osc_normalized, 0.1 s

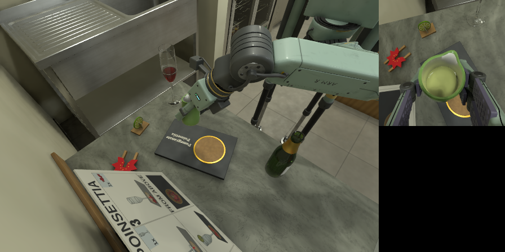R 718 -246 1034, 2 -52 -85, -93 30 -21, 46. Base. Camera 1008 -44 1434, -49 -35 -80, -53 85 -4

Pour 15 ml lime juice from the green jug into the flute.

[-0.047, -0.116, 0.053, 0.021, -0.020, -0.095, 0.39, 0.000, 0.000, 0.000]
